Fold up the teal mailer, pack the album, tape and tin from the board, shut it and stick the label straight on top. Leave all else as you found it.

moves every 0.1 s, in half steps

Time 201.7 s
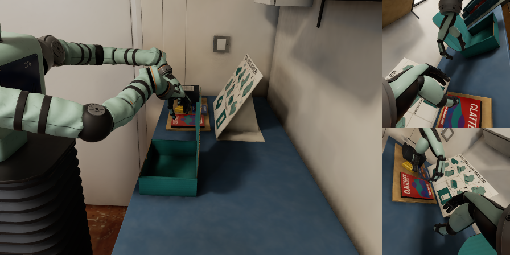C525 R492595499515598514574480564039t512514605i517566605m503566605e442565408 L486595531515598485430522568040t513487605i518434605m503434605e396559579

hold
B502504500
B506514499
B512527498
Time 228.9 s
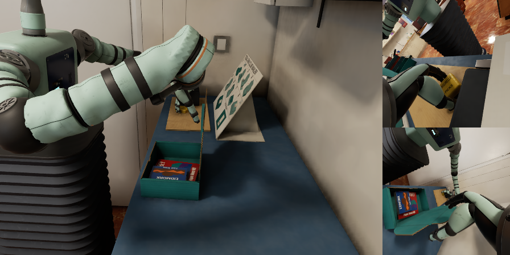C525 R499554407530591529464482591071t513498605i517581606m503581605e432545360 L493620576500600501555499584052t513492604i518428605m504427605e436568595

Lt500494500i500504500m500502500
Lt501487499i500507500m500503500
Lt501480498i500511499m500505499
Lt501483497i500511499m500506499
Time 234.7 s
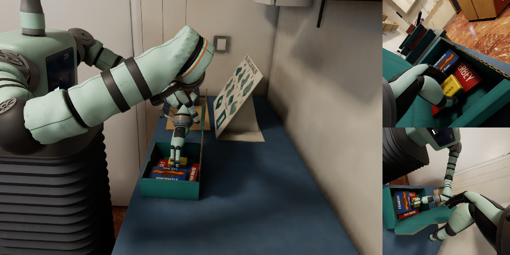C525 R499555407530591530464482591071t513498605i517581606m503581605e432545360 L490619454499600501509499600040t512486604i518434605m503433605e458580539

R506516511 L500472503t500501500i500499500m500499500
R507516510499498499500 L499442501i500499500m500498500
R506516511 L496414501t500501500i500498500m500498500
R506518511 L497400506499502499500t500502500i500498500m500497500
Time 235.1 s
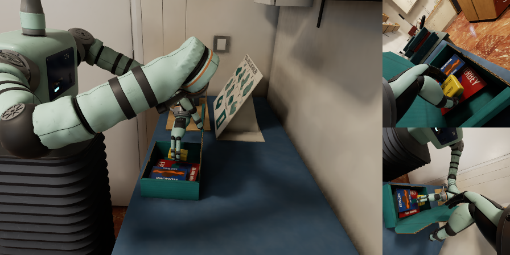C525 R501560409530591530463483591071t513498605i517581606m503581605e433548361 L491608454500600501508499600044t512488605i518432605m503431605e461574541

R506518511500500500500 L501406518493510493500t500507500i500494500m500495500
R506516511 L504418533486518486500t500507500m500495500
R506516511 L506424540483522483500i500497500m500497500e501492535
R506516511 L507426541483524483500
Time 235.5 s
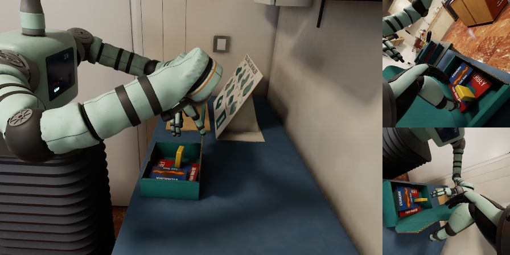C525 R503564411530591530463482591071t513498605i517581606m503581605e435550363 L492590460509599492520506598055t512494605i518426605m503426605e463568547

R501508507500498500500 L508428540482524484500t501501500
L514430540483524483500
L527434535483524483500
L542440534484524484500
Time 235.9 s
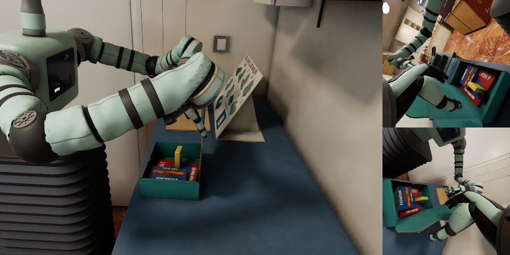C525 R504566412529591530462482591071t513498605i517581606m503581605e435551363 L496575467519595476539515591056t513495605i518426605m503426605e463565553

L559446531484522484500
L568456526484520484500
L544474516490512490500
L513490507
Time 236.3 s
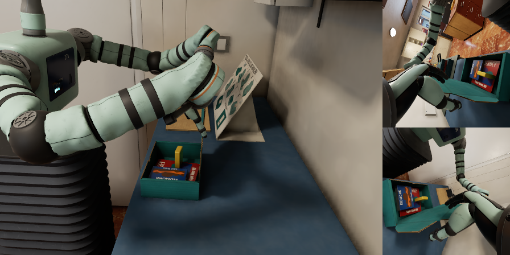C525 R504566412529591530462482591071t513498605i517581606m503581605e435551363 L509566472523590463553520582056t513495605i518426605m503426605e465560551

R497496503
L496498501
hold
hold
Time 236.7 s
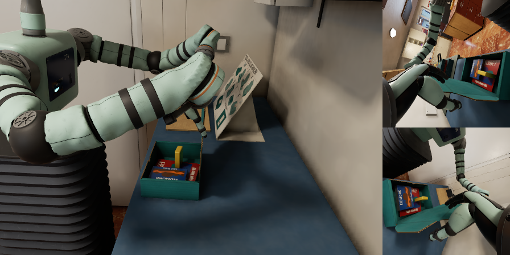C525 R504566412529591530462482591071t513498605i517581606m503581605e435551363 L509565472524590464553520583056t513495605i518426605m503426605e465560550

L500498503
L500498506
R497496503 L499498504
hold
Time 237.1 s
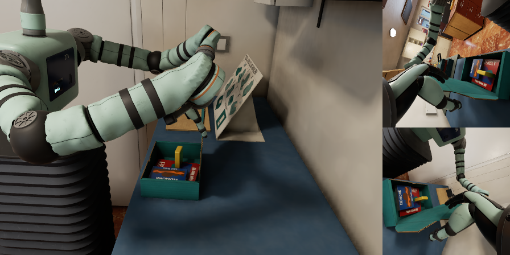C525 R504566412529591530462482591071t513498605i517581606m503581605e435551363 L509566472524590464553520583056t513495605i518426605m503426605e465560551

hold
L462516490511492508500t500503500i500497500m500497500
L429538477520484517500
L428554467523480520500t500502500m500498500
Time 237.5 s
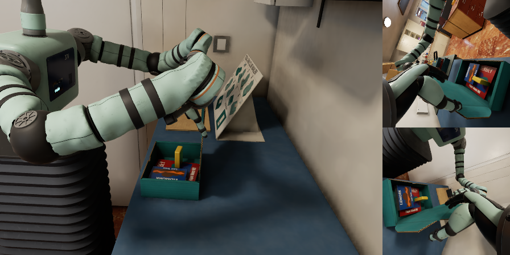C525 R504566412529591530462482591071t513498605i517581606m503581605e435551363 L500572469519595475545515588061t513497605i518424605m503424605e464561552

L445566462524480521500
L465578456524480521500
L479588450521482521500
L489590452518484518500
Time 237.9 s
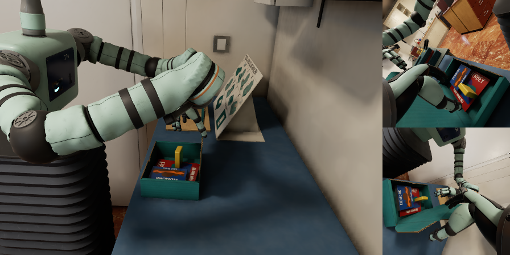C525 R504566412529591530462482591071t513498605i517581606m503581605e436551363 L493591459505600494530505595061t513498605i518424605m503424605e464565546

L490588459517486514500
L493578476511490508500
R496496504 L496568493
L497552500
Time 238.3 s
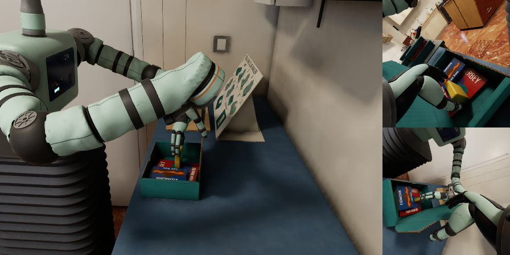C525 R504566412529591530462482591071t513498605i517581606m503581605e436551363 L492608455499600501524499597061t513498605i518424605m503424605e462571538

L497536503
L497518503
hold
hold
hold
